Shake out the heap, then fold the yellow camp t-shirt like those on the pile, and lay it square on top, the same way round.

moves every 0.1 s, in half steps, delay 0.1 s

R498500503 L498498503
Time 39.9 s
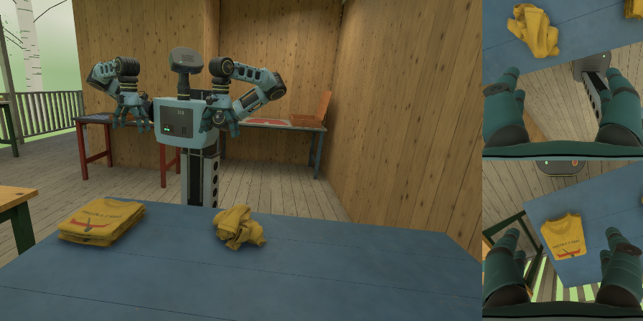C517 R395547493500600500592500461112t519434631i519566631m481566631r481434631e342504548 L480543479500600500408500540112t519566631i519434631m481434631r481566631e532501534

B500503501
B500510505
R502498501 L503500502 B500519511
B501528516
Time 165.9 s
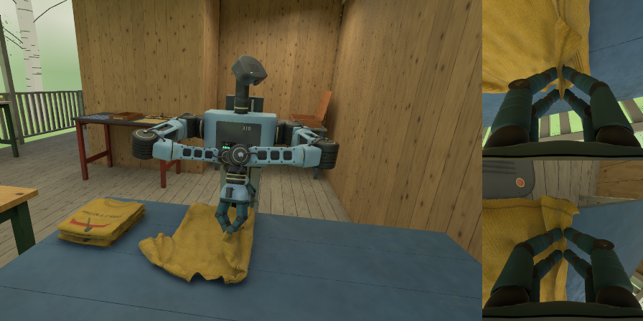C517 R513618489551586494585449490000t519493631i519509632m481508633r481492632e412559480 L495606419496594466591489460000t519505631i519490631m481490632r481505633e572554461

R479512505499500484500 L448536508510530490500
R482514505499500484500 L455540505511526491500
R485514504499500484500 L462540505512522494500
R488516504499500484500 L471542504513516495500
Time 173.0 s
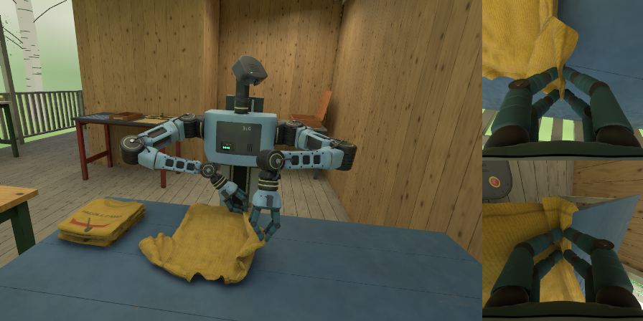C517 R508625490570571491570429492000t519493631i519509632m481508633r481492632e395569494 L522607416497597475599505509000t519505631i519490631m481490632r481505633e590556468

L532536510520476502500
L529536508518478503500
L524534507516480501500
L518528505512484501500
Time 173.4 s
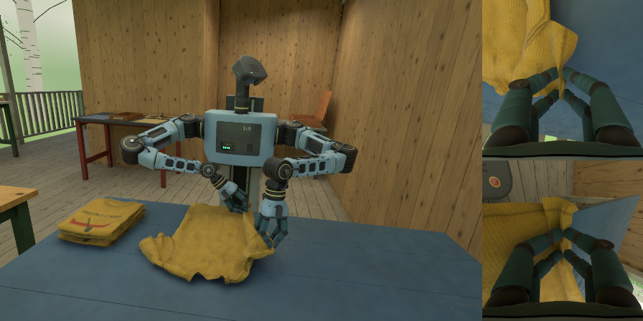C517 R508625490570571491570429492000t519493631i519509632m481508633r481492632e395569494 L528614417498599487597505524000t519505631i519490631m481490632r481505633e591559469

L512522504507488500500
hold
hold
hold
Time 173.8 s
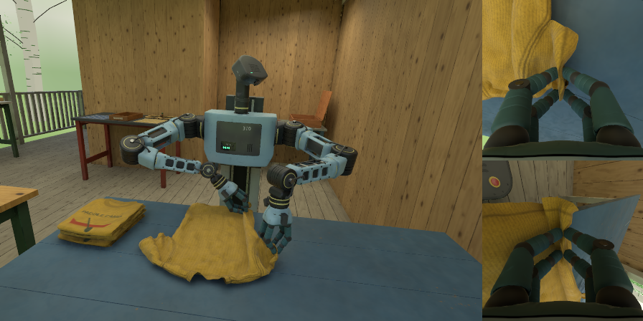C517 R508625490570571491570429492000t519493631i519509632m481508633r481492632e395569494 L531619418499600493595504532000t519505631i519490631m481490632r481505633e592561469

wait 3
L492492501498502499500
L482484502494506498500e489490492
L468474500488512499500e485486490
L458470500486516500500e484484489
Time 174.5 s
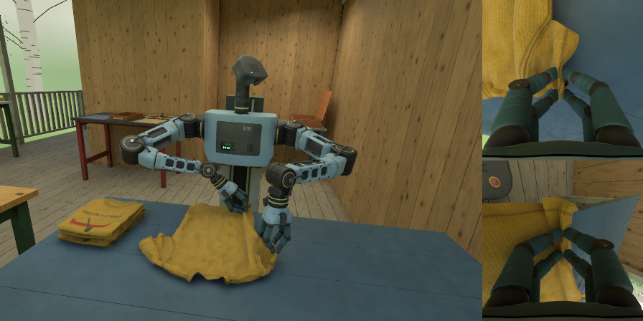C517 R508625490570571491570429492000t519493631i519509632m481508633r481492632e395569494 L529617418499600491595503531000t519505631i519490631m481490632r481505633e591560469

L451472500484518499500
L448476501484518499500
L444482503487520498500
L443488504491520499500
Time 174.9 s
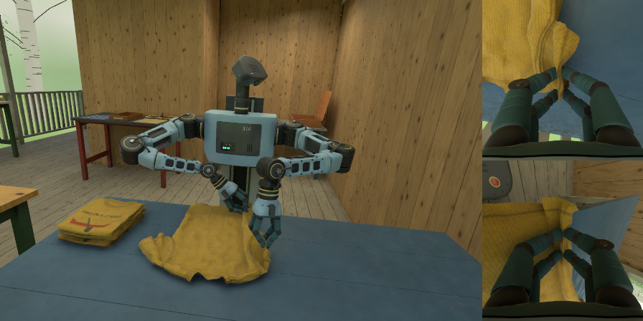C517 R508625490570571491570429492000t519493631i519509632m481508633r481492632e395569494 L521613417499598482598505520000t519505631i519490631m481490632r481505633e588558466

L443492504492522497500
L443494504495522497500
L442498506496522495500
L442500506498524496500
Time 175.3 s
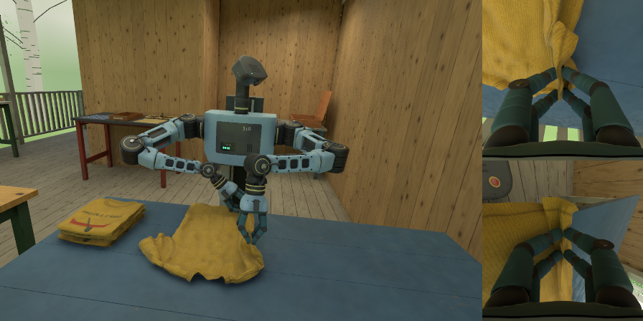C517 R508625490570571491570429492000t519493631i519509632m481508633r481492632e395569494 L511611417498597478600504507000t519505631i519490631m481491632r481504632e581557464

L445506506501524496500
L446514504505524496500
L448524505508524496500
L449528506509524494500
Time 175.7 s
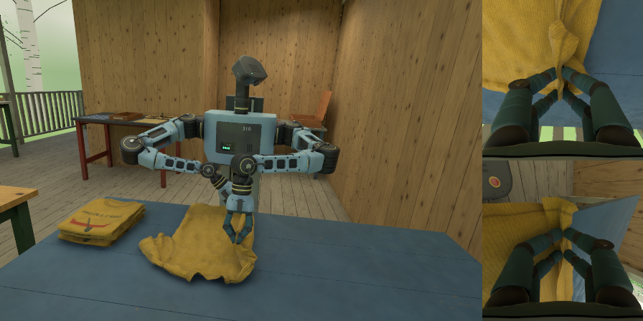C517 R508625490570571491570429492000t519493631i519509632m481508633r481492632e395569494 L501612418498598479600501492000t519505631i519490631m481491632r481504632e572558461

L452532506509522494500
L457534506508520496500
L464536506507518497500
L472534505507516497500
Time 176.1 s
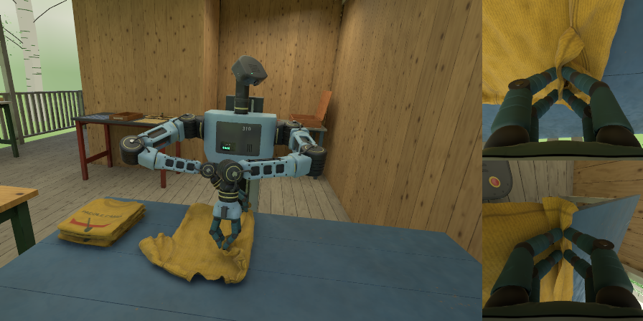C517 R508625490570571491570429492000t519493631i519509632m481508633r481492632e395569494 L492618419499599485598498478000t519505631i519490631m481491632r481504632e562560460

L479528505507514497500
L486520502506510499500
L493512503
hold
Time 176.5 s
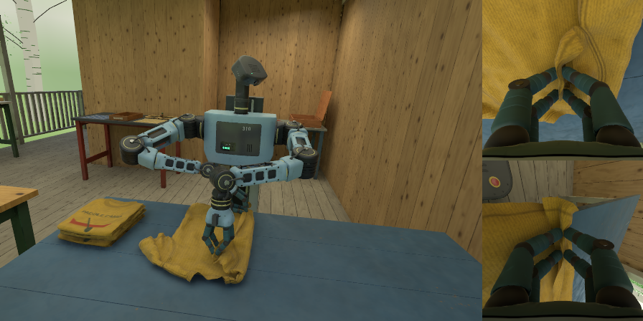C517 R508625490570571491570429492000t519493631i519509632m481508633r481492632e395569494 L487624419499599490595498469000t519505631i519490631m481491632r481504632e555563460

hold
hold
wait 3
L502498501
Le498492499
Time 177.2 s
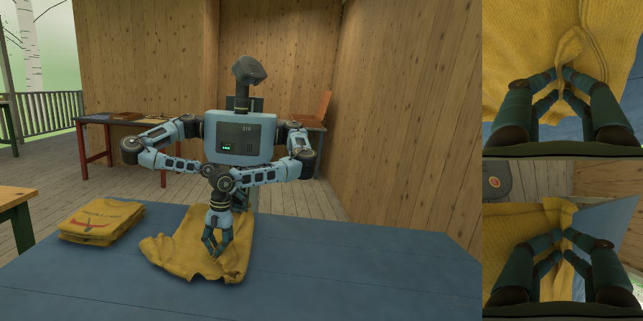C517 R508625490570571491570429492000t519493631i519509632m481508633r481492632e395569494 L487625419499600490595498469000t519505631i519490631m481491632r481504632e555563461

hold
hold
hold
R499496502 L495500504499488502500
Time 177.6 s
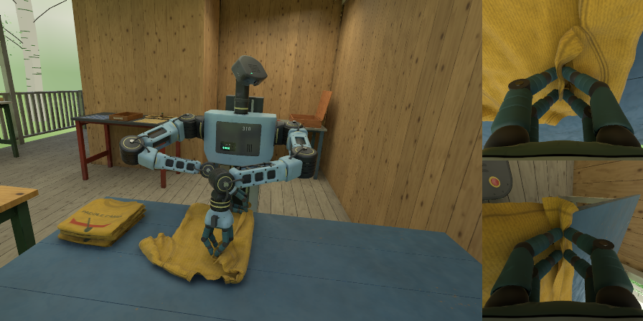C517 R508625490570571491570429492000t519493631i519509632m481508633r481492632e395569494 L487624419499600490595498469000t519505631i519490631m481491632r481504632e555562460

R496494502 L488500504499478502500
L488500504499480502500
Rt500531478i500455461m500455459r500543462 L493498503499488502500i500545463m500543463r500455458
Rt500523485i500464473m500464472r500534474 Lt499476484i500536475m500534475r500465472
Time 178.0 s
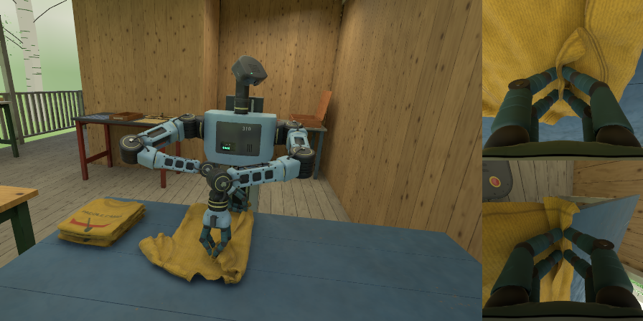C517 R507624490570571491570429492000t519493631i519509632m481508633r481492632e394569494 L485625420499599490598499479000t519505631i519490631m481491632r481504632e554562460

Rt500506495i500486491m500486490r500512491 Lt499495495i500515492m500513492r500489491
Rt500492500i500505499m500505498r500494499 Lt499509499i500497499m500496499r500509498
R502498501t500490501i500508500m500508499r500491500 Lt499511500i500494500m500493500r500512499
Rt500490501i500510500m500509500r500490501 Lt500511501i500491501m500491501r500512500
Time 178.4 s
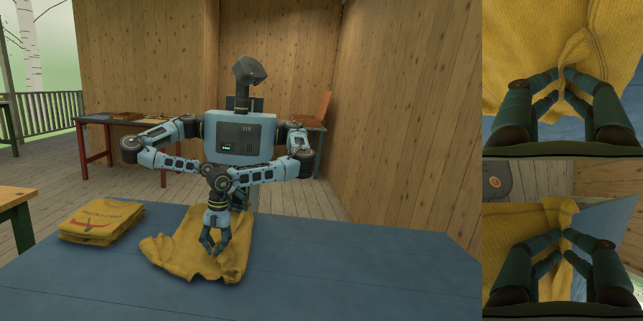C517 R507624490570571491570429492003t519490630i519509630m481509631r481490630e394569494 L485625420499599489598499480003t519509630i519490630m481490630r481508631e554562461

Rt500495501i500507501r500493501 Lt500506501i500494501m500494501r500508500
Rt500499500i500503500m500503500r500498500 Lt500501500m500498500r500503500
Rt500501500i500499500
Ri500499500m500499500r500501500 Li500501500r500499500
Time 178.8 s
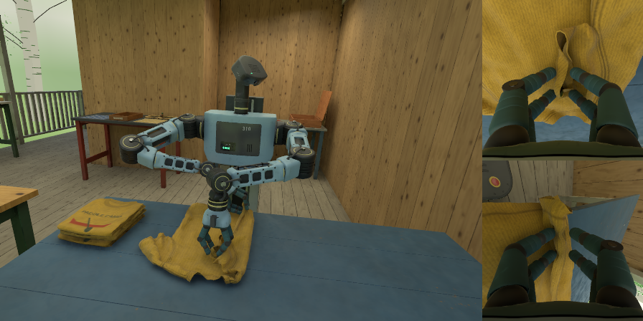C517 R507624490570571491570429492017t519483631i519516631m481517631r481483631e394569494 L485625420499599489598499480017t518517631i519484631m481484631r481517631e554562461

Rr500501500
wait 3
R492500504 L492500504
R482500505 L481498506
R471500507 L468498507
R464498506t500494500i500506500m500506500r500494500 L461496507t500506500i500493500m500494500r500506500
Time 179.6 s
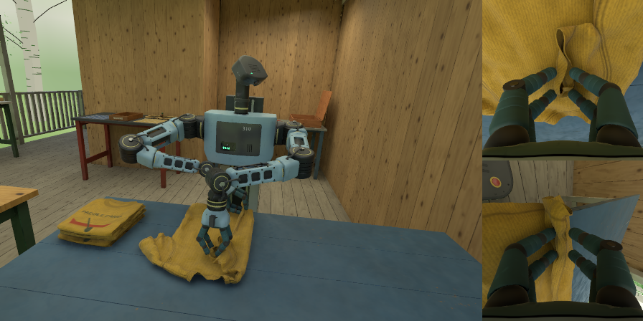C517 R506624490570571491570429492016t519484631i519516631m481516631r481484631e393568495 L484625420499599489598499480016t518516631i519484631m481484631r481516631e552562461

R461498507t500493500i500507500m500507500r500493500e467468526 L461496507t500507500m500493500r500507500
R462496505500500503500e474468523 L463492508502500501500i500493500
R468492504500500510500 L468488507
R480492501501498513500 L472484505
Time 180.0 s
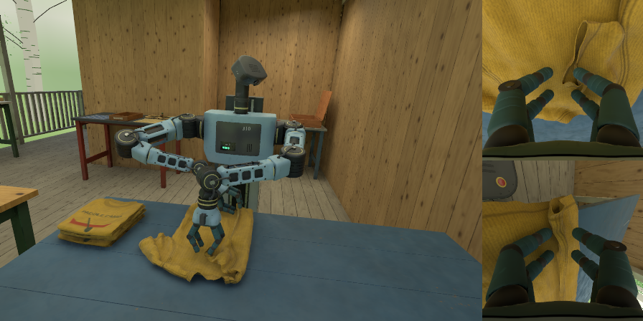C517 R499624491570571491570429492028t519478631i519521631m481522631r481478631e387564500 L477624421499599490598499480028t518522631i519479631m481478631r481522631e545562462

R490494500 L483486503
hold
R502498501502500501500
hold
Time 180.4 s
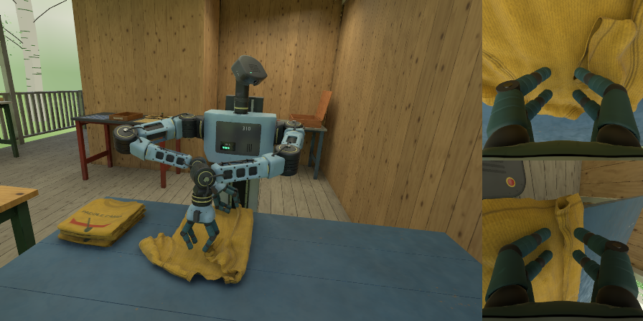C517 R496623491566574492574433492030t519477631i519523631m481523631r481477631e387560500 L473622421499600490598499480030t518523631i519477631m481477631r481523631e541561462

hold
R502494494503500507500t500495500i500505500m500505500r500495500 L506490502t500503500i500497500m500497500r500503500
R499488484505500513500 L512480501
R494480474511500522500 L520468502501498498500
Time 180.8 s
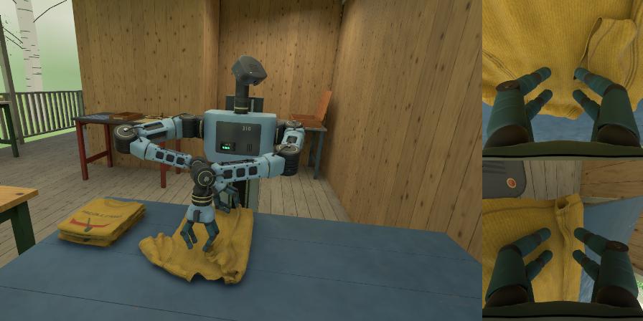C517 R496623491566575493575434491031t519476631i519523631m481524631r481476631e387560500 L473622421499600490598499480031t518524631i519476631m481476631r481524631e541561462

R488476465514500529500 L529462501503498500500
R484472460517498531500 L535462502503498500500
R480470459516500533500 L539464503503498500500
R473470459514504532500 L547468506503498500500
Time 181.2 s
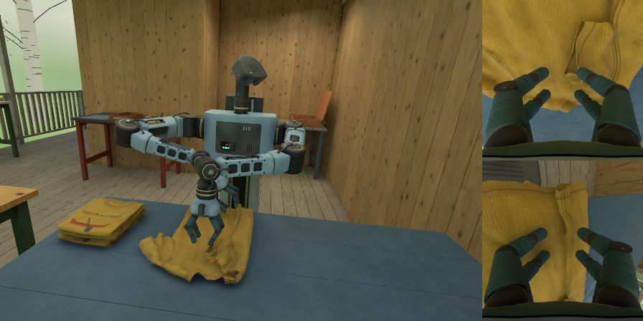C517 R493619485553585499584448487040t519472631i519528631m481528631r481472631e392551493 L477616421499600491598499481036t518526631i519474631m481474631r481526631e546559461

R463472462509508528500 L558472508504498501500
R450472463506512526500e499464504 L571474513504498501500e574488495
R436474465504514525500e489466516 L582476518503496500500
R426474466504516525500 L589478523504496498500
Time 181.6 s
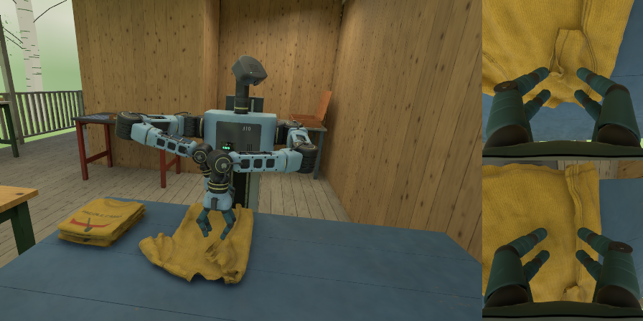C517 R486614477537593504591465480040t519472631i519528631m481528631r481472631e394544492 L487610422499600493598500482036t518526631i519474631m481474631r481526631e556557460

R419478466503516524500 L588480527
R418480464502516526500 L578484535506498499500
R418484460502516526500 L563490539
R422486458502516521500 L541494546504496498500
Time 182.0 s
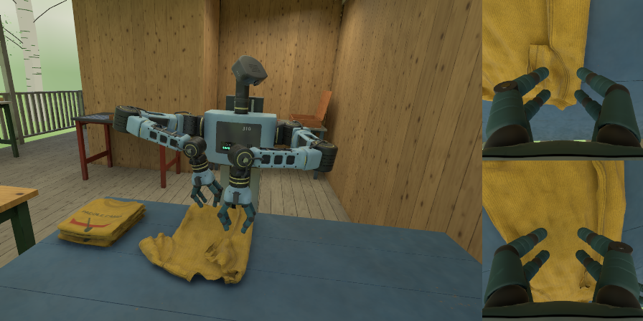C517 R472610471523597503593479471040t519472631i519528631m481528631r481472631e390539497 L502607427499600494599500484036t518526631i519474631m481474631r481526631e572556461

R426490456500516517500 L521498554504496498500
R427492451500516514500e489492516 L502500567
R426492446498516513500e490492515 L492500578503498500500
R427492444499516512500e492494511 L486500590504498501500
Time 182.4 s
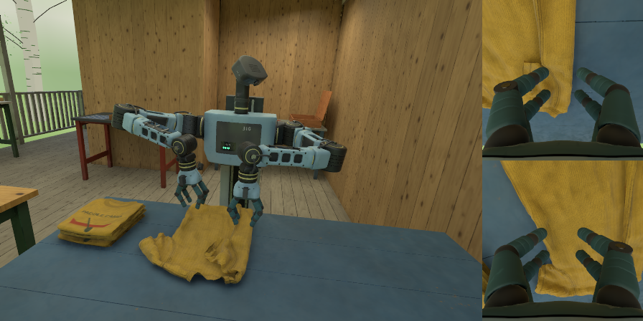C517 R458608463513599503592489461040t519472631i519528631m481528631r481472631e387538500 L507606436500600496599500486036t518526631i519474631m481474631r481526631e579556463

R428494442498516510500 L481500597
R432494443498516510500 L476500598504498501500
R437496444498516510500 L471500597
R446496448498516510500 L468500595504498498500e468500490
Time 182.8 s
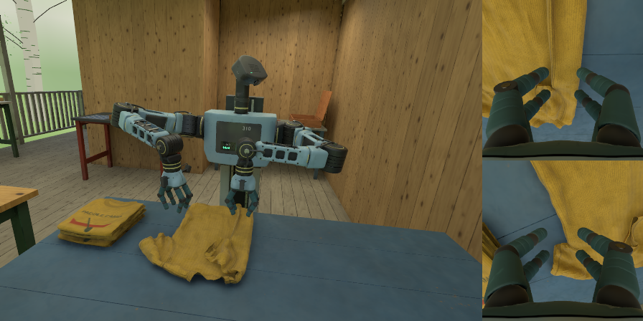C517 R445606452507600502588495453040t519472631i519528631m481528631r481472631e386537502 L504606452499600497599500487036t518526631i519474631m481474631r481526631e580557463

R454498454498514510500 L465500588
R467498460496512509500 L463500577503498500500
R478500465497512508500 L460502567
R485502470 L456504560
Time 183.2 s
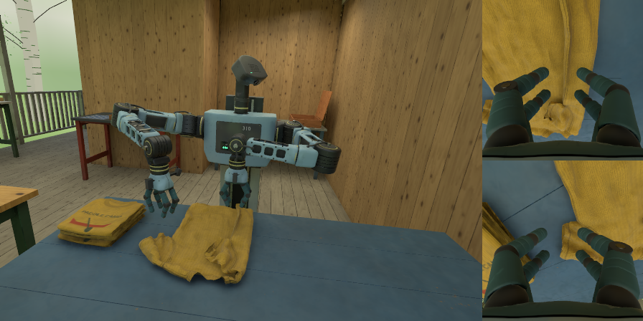C517 R436606443502600500583499445040t519472631i519528631m481528631r481472631e387537501 L498606468500600498599499488036t518526631i519474631m481474631r481526631e573558461

R488504472499508502500 L453506557
R489506473 L447508555502500501500
R489508473500506500500 L441510554
R491510474499506502500e513502485 L436512550
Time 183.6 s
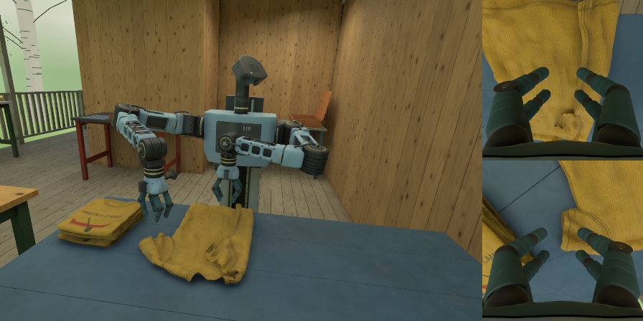C517 R433607437500600500581500441040t519472631i519528631m481528631r481472631e389538498 L489607478501600499599499488036t518526631i519474631m481474631r481526631e562559460

R492512477499506502500e513502485 L431514550
R494514481499506502500e512502486 L428518547
R495516482500506500500 L424520547
R496518485498506499500 L419520543
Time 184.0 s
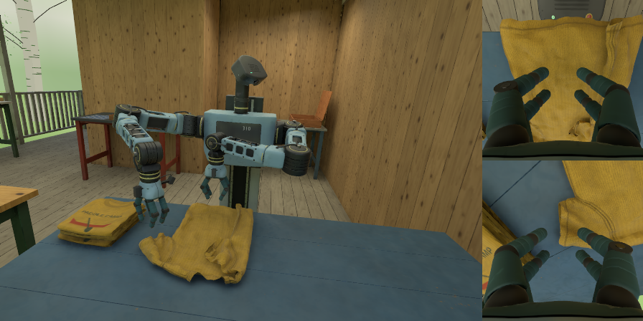C517 R431609433499600500578501438040t519472631i519528631m481528631r481472631e391538496 L477610487501600499599499488036t518526631i519474631m481474631r481526631e547560461

R496520488498506499500 L417522539
R499518492 L419520532
R499518494499504502500 L427518525
R502514497499504502500 L441514518
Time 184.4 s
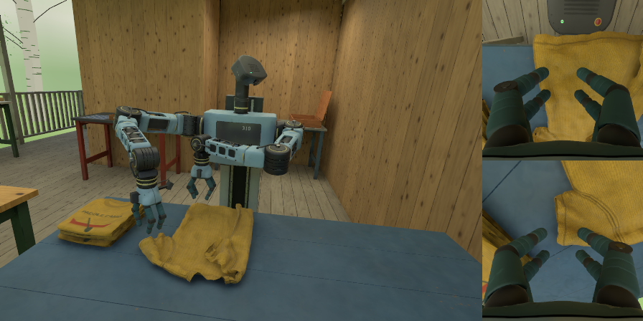C517 R430613430500600500576500435040t519472631i519528631m481528631r481472631e392540494 L461614494501600499599499488036t518526631i519474631m481474631r481526631e532562466

R503510500 L458510512
L475506507
hold
hold
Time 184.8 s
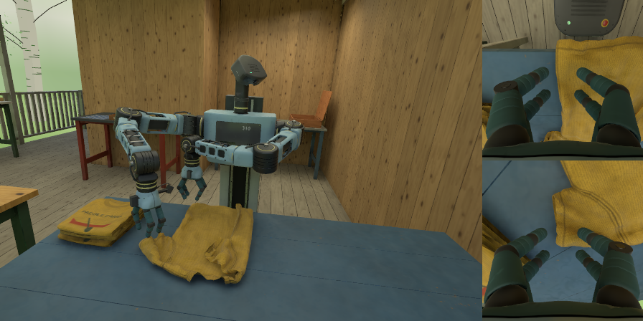C517 R430615429500600500575500434040t519472631i519528631m481528631r481472631e393541493 L452616497501600500599499488036t518526631i519474631m481474631r481526631e524563470

hold
R500504503 L502504501
R500512503 L502512501
R499524504 L502522501
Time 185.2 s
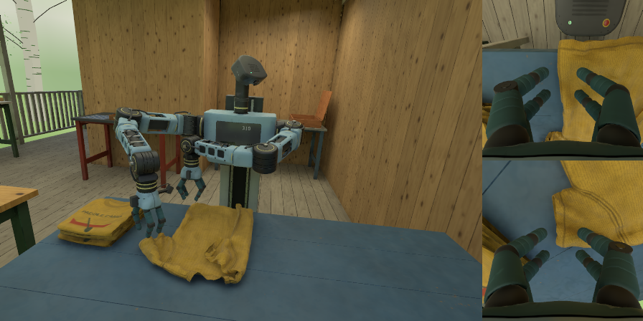C517 R430616430500600500575500434040t519472631i519528631m481528631r481472631e393541493 L452617497500600499599500488036t518526631i519474631m481474631r481526631e523563470

R499530504 L502528501
R499534504 L502532501
R499536504 L502532501
R499534504 L503530500
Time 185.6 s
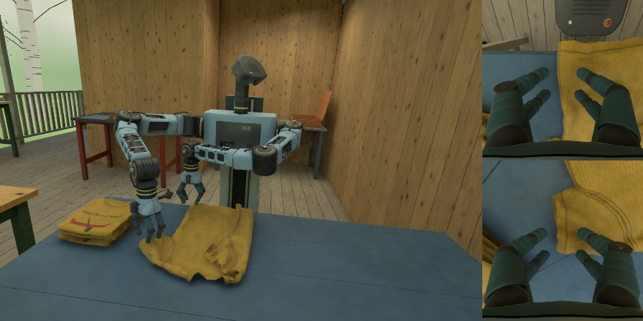C517 R430622430500600500575500434040t519472631i519528631m481528631r481472631e393543493 L452622497500600499599500488036t518526631i519474631m481474631r481526631e523565471

R499528504 L500526500e499506502
R499522504e503506495 L502520501502500501500e500502500
R500516503e506500495 L502514501
Re505498496
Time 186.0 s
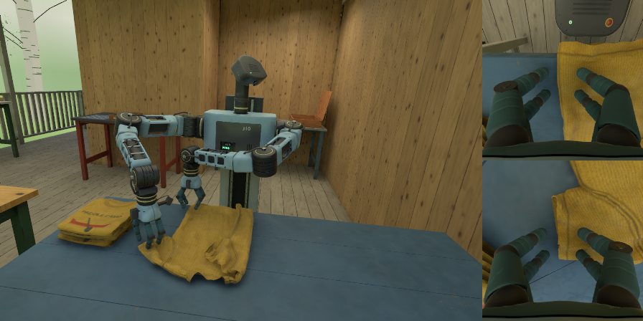C517 R429627430500600500575500434040t519472631i519528631m481528631r481472631e393546493 L452627497500600500599500488036t518526631i519474631m481474631r481526631e523567471

hold
hold
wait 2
R502500501 L502502501
R502502501
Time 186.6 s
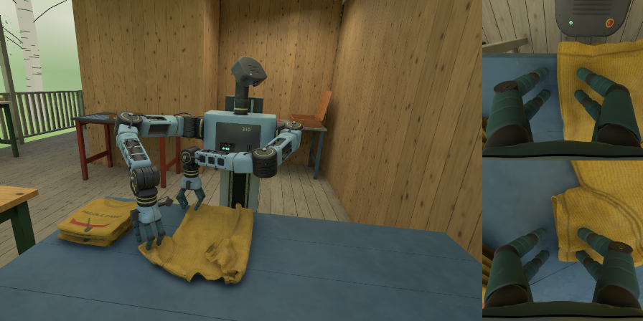C517 R429628430500600500575500434040t519472631i519528631m481528631r481472631e393545492 L452628496500600500599500488036t518526631i519474631m481474631r481526631e524567471

R502504501 L502504501
R502504501
R502504501501500498500 L503504502
R500504503 L503504502
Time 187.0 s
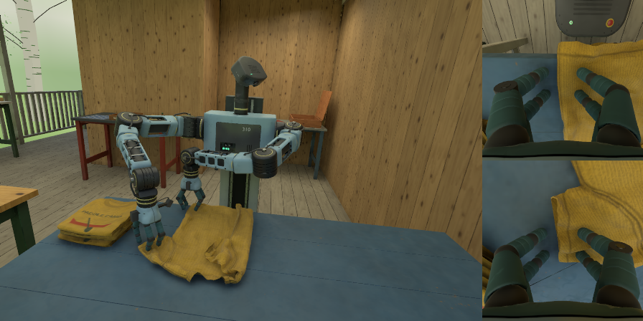C517 R429628430500600500575500434040t519472631i519528631m481528631r481472631e393546492 L452628496500600500599500488036t518526631i519474631m481474631r481526631e524568471

R500504503 L502504501
Rt500505500i500495500m500495500r500505500 L502504501t500495500i500505500m500505500r500495500
R504504501
Rt500505500r500505500 L504504501i500505500
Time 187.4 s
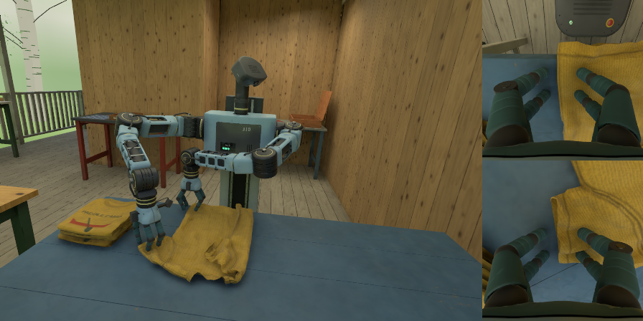C517 R429629430501600500575499434039t519472631i519527631m481527631r481472631e393546492 L452629496500600500599500488035t518526631i519474631m481474631r481526631e524568471

R506504499t500505500i500495500m500495500r500505500 L504502501t500495500i500505500m500505500r500496500
Rt500505500i500495500m500495500r500505500 L506502502t500495500i500505500m500505500r500496500
R506502499t500505500i500495500r500505500 L507504500i500505500r500496500
R506504499t500505500i500495500m500496500r500505500 Lt500495500i500505500m500505500r500496500
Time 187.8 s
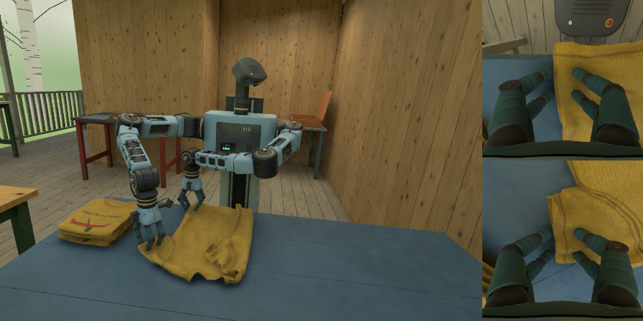C517 R430629430501600500575499434026t519479631i519522631m481522631r481479631e394546492 L453629496500600500599500488023t518520631i519481631m481481631r481521631e524568471

R504504498t500505500i500495500m500496500r500505500 L507502500t500496500i500505500m500505500r500496500
R504504498t500506500i500495500m500496500r500505500 Lt500496500i500505500r500496500
Rt500506500m500496500r500505500 L506504499t500496500i500505500m500505500r500499500
R506504499t500506500i500496500m500502501r500505500 L506504499t500496500i500505500m500505500r500502500
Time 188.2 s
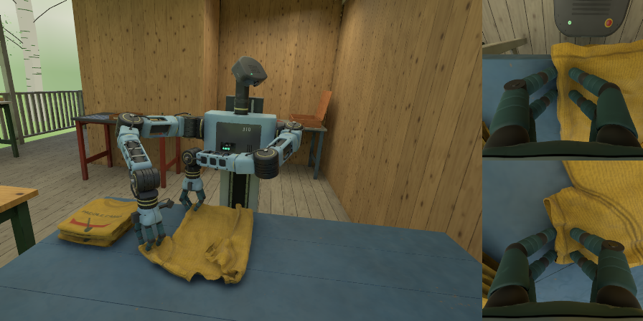C517 R431629429501600500575499434015t518485631i519517631m481518631r481484631e395547491 L454629496500600500599500488013t518515631i519486631m481486631r481517631e525568470

Rt500506500i500496500r500505500 L507502500t500496500i500505500
R506504499t500506500i500496500r500505500 L507502500t500496500i500505500m500505500r500503501
R506504499t500506500i500496501r500505500 L507504500t500496500i500505500m500505500
R507502497t500506500i500496501r500505500 L507504500t500496500i500505500m500505500
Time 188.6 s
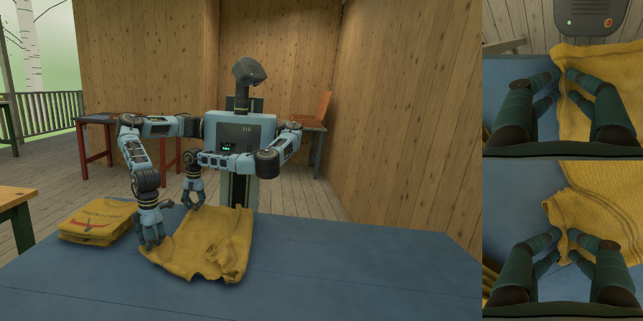C517 R432629428501600500575499434005t518492631i519513631m481516630r481489631e395547490 L454629496500600500599500488003t518511631i519491631m481490631r481517630e526568470

R507504497t500506500i500496501r500505500 L507504500t500501500i500506499m500505500
Rt500503499i500495500r500505500 L507504500i500507499m500505500
R506504499i500498499r500505500 Li500503499m500505500
Rm500501500r500506500 L506502499t500494498i500511495m500508496r500492498
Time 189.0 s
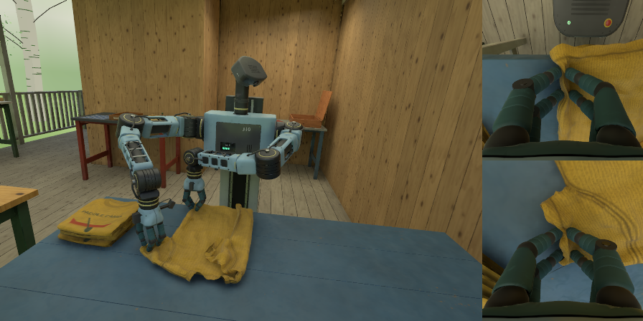C517 R432628428501600500575500434001t518494633i519511632m481519631r481494631e396547490 L455629496500600500599500488001t518510631i519493632m481496631r481517631e527568469

Rt500517492i500480490m500481493r500517490 Lt500481491i500528482m500524484r500474488
Rt500528483i500465477m500465481r500530476 L503504500t500472483i500540466m500535468r500461474
Rt500535474i500455463m500457469r500537463 Lt500469479i500543460m500538463r500458469
Lr500459469
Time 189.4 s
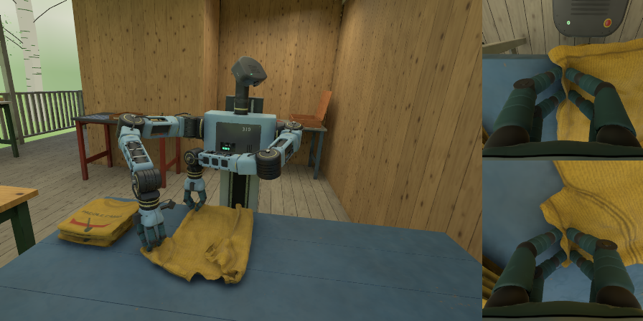C517 R433629428501600500575500434000t518495632i519511631m481515630r481499630e396547490 L455629496500600500599500488000t518510630i519494632m481499630r481514630e527568469

Rr500537464
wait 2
R502496501496500502500 L502498501499498502500
R503488502493500503500 L503494502499498504500
R506478502492500504500 L504488501500498510500
R510472502491498503500 L506484502500500510500
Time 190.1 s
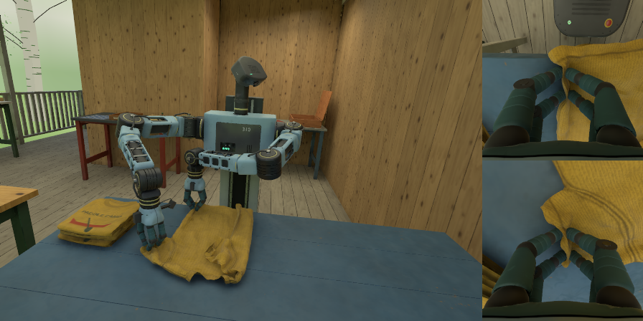C517 R433628427500600498575499434000t518495632i519511631m481515630r481499630e396546490 L456628496498600500599502489000t518510630i519494632m481499630r481514630e527568469

R513470502491496503500 L509482501501500513500
R517468500489494502500e497480505 L512480501501500513500
R522468500489492502500e503478500 L514480500501500513500
R528468498489490502500 L517480500502500514500
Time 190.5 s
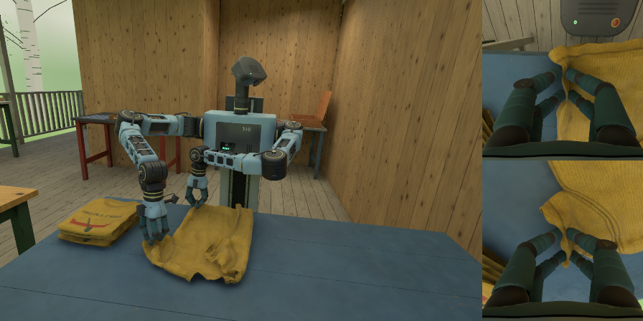C517 R435622427498600491577496436000t519495632i519511631m481515630r481499630e394543491 L457625496490600501599510489000t518510630i519494632m481499630r481514630e532568467

R536468498491488503500 L520482499501500516500
R543468498491484503500 L523482499501500516500
R548470497491482503500 L526482498501500516500
R554472496491480503500 L530484499503500517500
